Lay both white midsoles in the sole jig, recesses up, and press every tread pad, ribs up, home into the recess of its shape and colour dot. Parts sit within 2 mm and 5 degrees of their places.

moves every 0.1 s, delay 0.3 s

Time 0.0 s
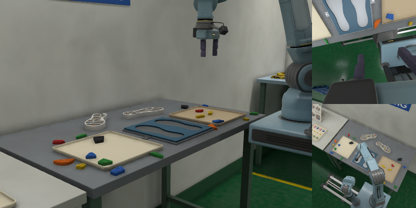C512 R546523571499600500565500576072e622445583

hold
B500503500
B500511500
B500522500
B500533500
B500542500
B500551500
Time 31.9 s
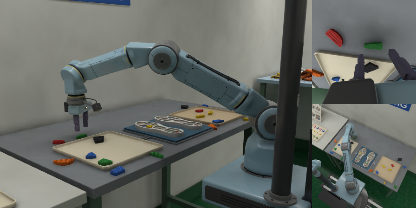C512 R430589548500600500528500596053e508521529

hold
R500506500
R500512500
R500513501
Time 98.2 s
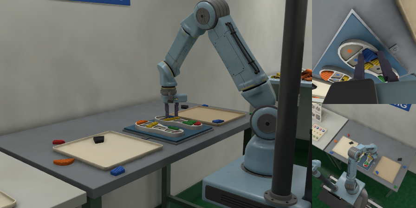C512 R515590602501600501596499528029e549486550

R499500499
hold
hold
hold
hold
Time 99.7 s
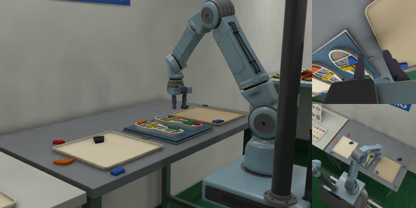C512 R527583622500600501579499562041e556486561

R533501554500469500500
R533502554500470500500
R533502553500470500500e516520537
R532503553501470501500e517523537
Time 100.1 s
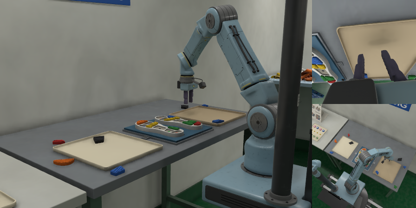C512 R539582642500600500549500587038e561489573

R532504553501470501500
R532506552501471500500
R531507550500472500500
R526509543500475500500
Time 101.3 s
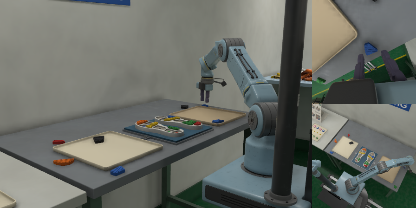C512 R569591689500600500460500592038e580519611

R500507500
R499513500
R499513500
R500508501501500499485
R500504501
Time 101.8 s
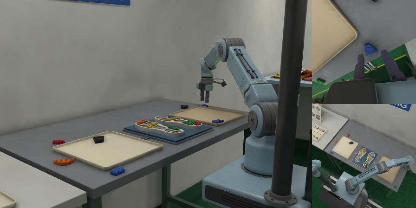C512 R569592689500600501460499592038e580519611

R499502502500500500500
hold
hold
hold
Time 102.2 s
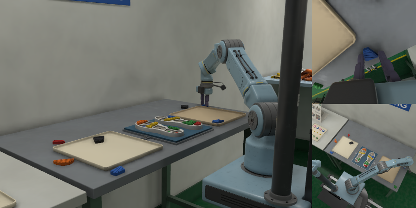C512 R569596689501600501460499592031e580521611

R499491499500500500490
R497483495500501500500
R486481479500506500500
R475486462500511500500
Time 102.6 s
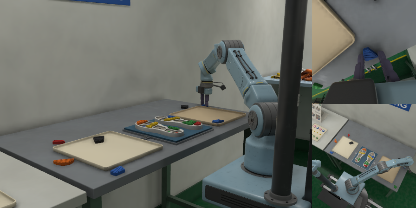C512 R568595689500600501460499592031e580521612

R466489449500514500500
R463491444499516500500
R461493442499517500500
R461493441499517500500
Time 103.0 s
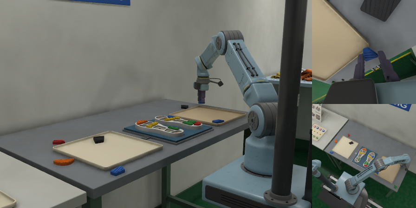C512 R561588678500600501471499596030e577511604

R462494441499516500500
R462495442500516500500e479479459
R461495441500517499500
R460495440499517499500
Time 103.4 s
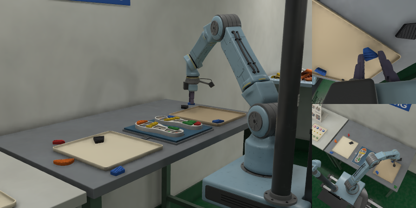C512 R544585653500600501496499600030e568496587

R461496442499516500500
R461497442500516500500
R461497442500517500500
R461497442500517500500
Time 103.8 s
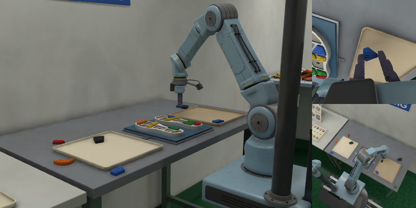C512 R527583627500600500521500598030e560488569

R461497441500517500500
R462499441499517500500
R462499443499516500500
R464500446500515500500
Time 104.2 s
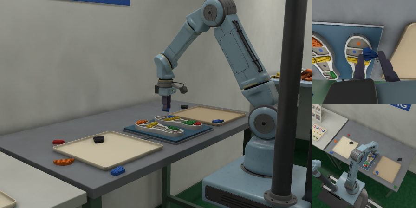C512 R510582602500600501544499590030e555484554

R468501452500514500500
R474503461500512500500
R484506476500507500500
R493508489500503500500
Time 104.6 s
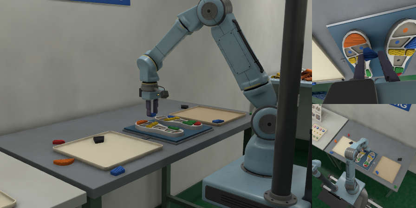C512 R492582575500600501566499575030e549484539

R498506497
hold
hold
hold
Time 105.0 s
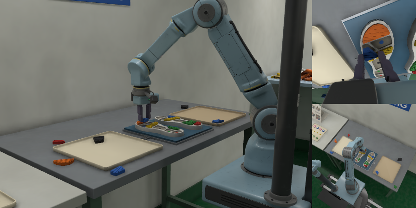C512 R487585568500600501571499570030e545485537

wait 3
R500504500
R500508499
R500509499
R500506500
R500505500
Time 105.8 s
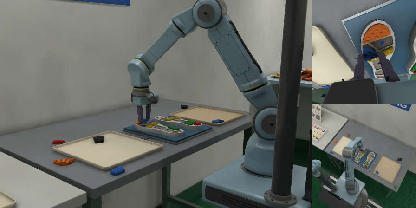C512 R487585568500600501571499570030e545485537

R500504500500500500514
R500503500500500500507
R500501500
hold
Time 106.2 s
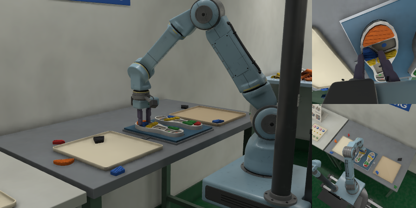C512 R487588568500600501571499570030e543486537

hold
hold
R500495500
R500492500500500500462
R503493503
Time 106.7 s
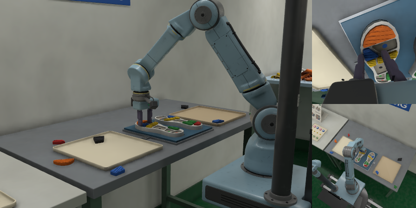C512 R487589568500600501571499570038e543486537

R505498506
R505500506
R504501504
R502502502
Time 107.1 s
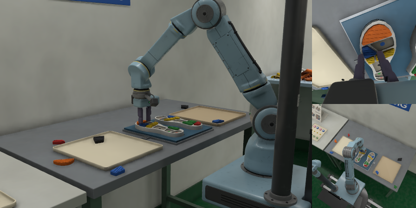C512 R488586569500600501571499570023e544485537

R501504501
R500505500
R500505499
R500504499
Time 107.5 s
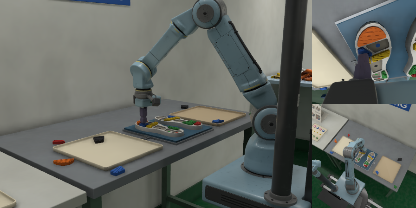C512 R490587571500600501571499570000e545485538

R500504500
R500504500
hold
hold
R498497497500499500500
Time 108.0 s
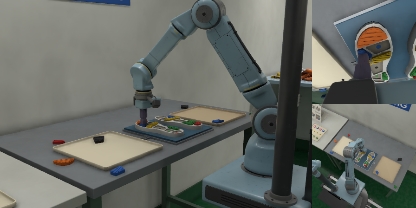C512 R490588570500600501571500570000e544486538

R495490493500497500500
R487487479500493500500e500498487
R478490465500488500535
R470493454500484500500
R467495450500482500500
R466497448500482500500
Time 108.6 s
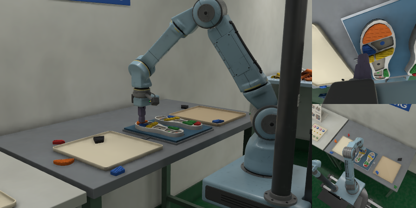C512 R487585566499600501568500574000e545485536

R467498448500482500500
R467499447500481500500
R466500448500481500500
R466501447499481500500
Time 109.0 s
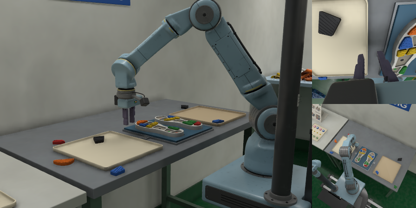C512 R473583545499600501547499588034e540488528

R466502447499482500500
R466503448500482501500
R466505448500482501500
R467506449500482500500
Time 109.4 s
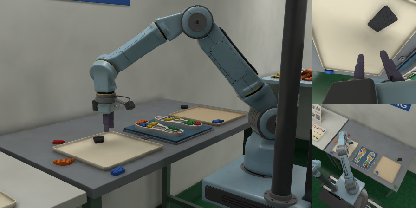C512 R457583520500600501516499599035e528497518

R469507452499483500500
R473509458499485501500
R478512466500488501500
R487512480500493500500
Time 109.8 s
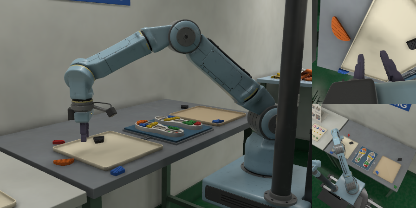C512 R444584500499600501493499600035e520506512

R495511492
R499506498
R499504499
hold
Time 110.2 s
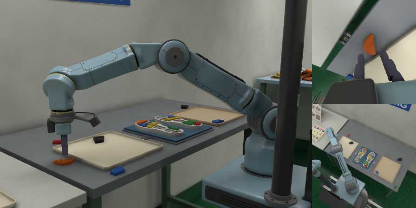C512 R434589485500600501475499597035e512519504

hold
R501499500500499500500
hold
R500500500
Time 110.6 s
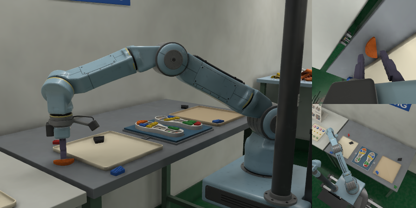C512 R434591485499600500475499597035e511521504

R500501500
R500507500
R500512500
R500512501
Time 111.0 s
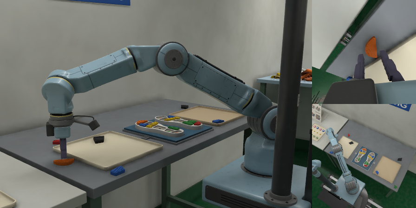C512 R434591485499600500474499597035e511520504

R500508501500500500485
R499505501
R499502502
hold
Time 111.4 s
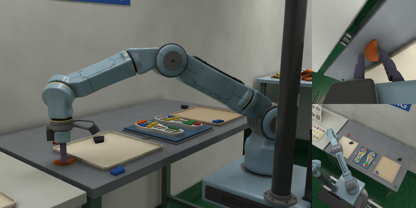C512 R434594485499600500474499597035e510522504

hold
hold
R500501500500500500490
hold
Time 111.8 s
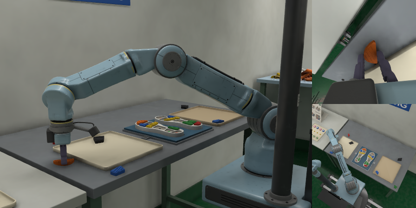C512 R434596486499600500474499597028e510522505

hold
R500491500
R501482502500501500500
R508478514500509501500
R516480529500518500500
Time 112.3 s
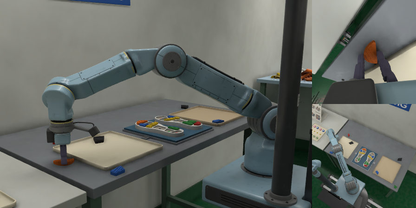C512 R434596486499600500474499597028e510522505

R524485543500525500500
R529491551500530500500
R531494554500533500500e526467515
R531494554500533500500
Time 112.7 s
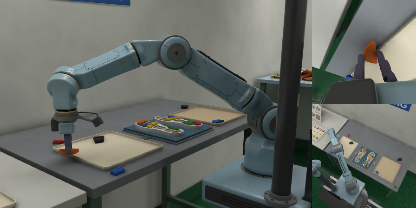C512 R437588492499600500487499599028e515514508

R531496553501533499500
R531496555500533499500
R531496554500533500500
R531496555500533500500
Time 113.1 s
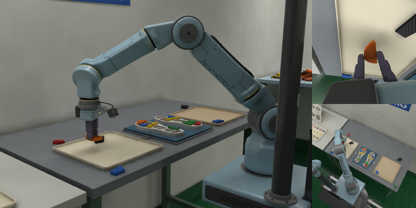C512 R450584514498600500534500594028e525500515

R530497553500533500500
R530498554500533499500
R531498554500533499500
R531498554500533500500
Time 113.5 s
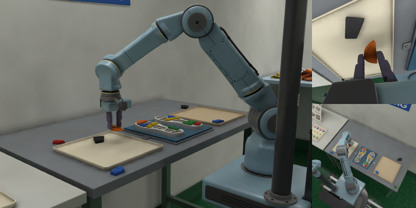C512 R464583538499600501575501566028e534492522

R531498554500533500500
R530498554500533500500
R530499554500533500500
R531499554501532500500
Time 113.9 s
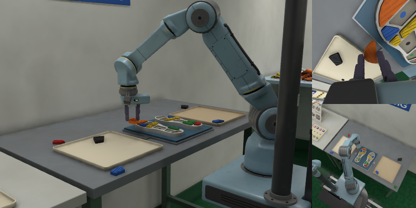C512 R478582562499600501598501521028e539488529

R530500553500532499500
R529501551500531499500
R525502545500527500500
R521503536500522500500
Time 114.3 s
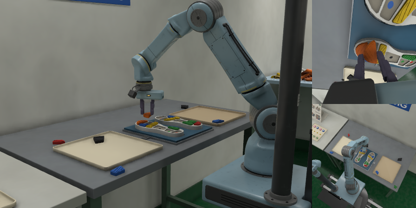C512 R491581585499600501596501471028e541487536

R513506523500514500500
R506509510501506500500e493506503
R502506503501502500500
hold
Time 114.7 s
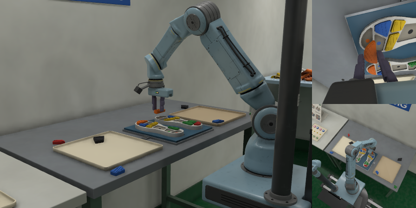C512 R503582605500600501576500435028e540490544

hold
hold
hold
hold
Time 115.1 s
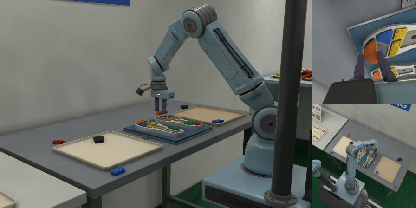C512 R504585608500600501572501431028e538491545

hold
R500504499
R499508499
R499509499
R500506500
R501505500
R500505500
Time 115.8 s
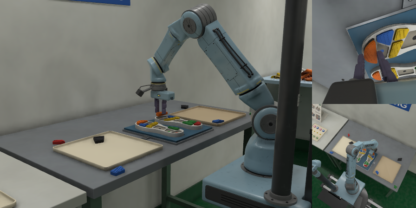C512 R504586607500600501572501431028e537492545

R500505500
R500505500
hold
R500504500
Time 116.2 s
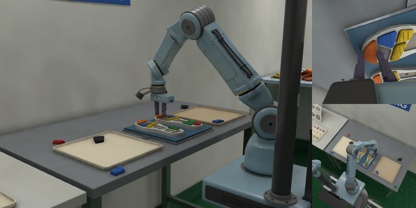C512 R504589607500600501572501431028e536493546

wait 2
R500502500500500500514
R499501501500500500507
R499500501
hold
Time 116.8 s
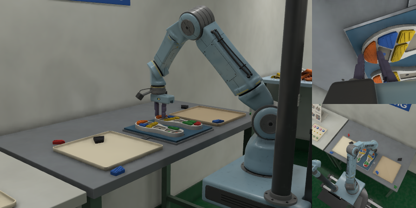C512 R504589607500600501572500431028e536493546

hold
R500500500
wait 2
R501492502
R503484508500498500500
R510484525500494500500
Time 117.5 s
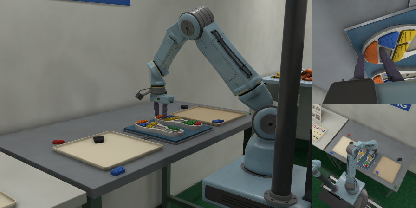C512 R504589607500600501572500431035e536493546

R517490544500489500509
R522494558500486500500
R524496563500484500500
R525499565500483500500
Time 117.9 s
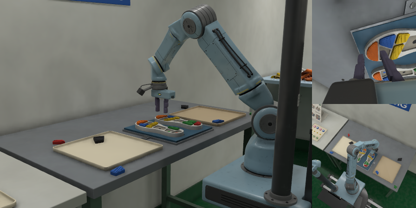C512 R506584612500600501575501434035e538492549

R525501566500483500500
R526502566500484500500
R526503566500484501500
R525505563500484501500
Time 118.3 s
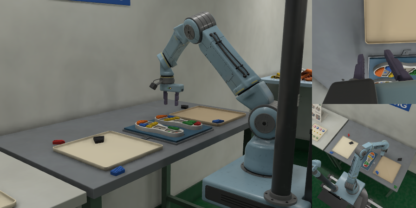C512 R516583639501600501588500453044e541498568

R523508560501484500500
R519511553501486500500
R516513543501489500500
R509513526500494500500
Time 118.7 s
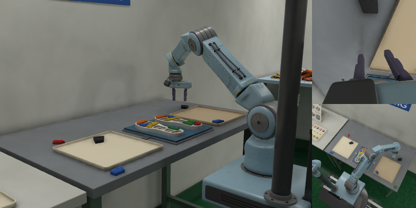C512 R527584667500600500597500476044e548511591

R503512510500498501500
R500508502
R500503501501500500500
R499501501
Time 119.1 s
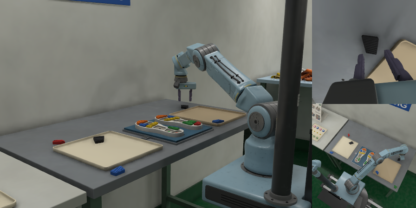C512 R535589685501600500600499492044e554527606

hold
hold
R499506500
R500512500
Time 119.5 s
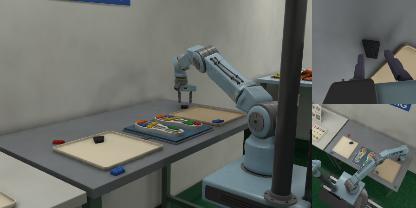C512 R535591686500600501600500493044e554528607

R500513500
R501508500500500500484
R501504500
R502502500
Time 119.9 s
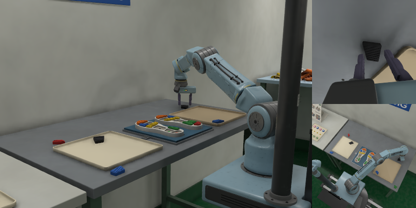C512 R535594686500600501600500493044e554529607

hold
hold
hold
hold
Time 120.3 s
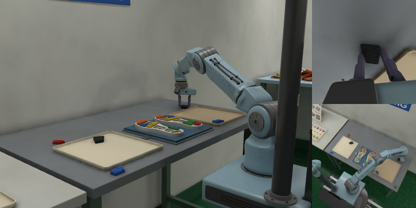C512 R535596686500600501600500493036e554529607

hold
R500494494500498500500
R499487487500496500500
R496482472500492500500
R495485458500488500500
R494486446500485500500
R494488440500483500500
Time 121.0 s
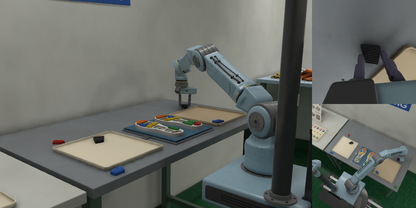C512 R535593683500600501600500496036e554525605

R494489436500481499500e501456453
R493490433500480499500
R492492431499480499500
R493493430499480499500
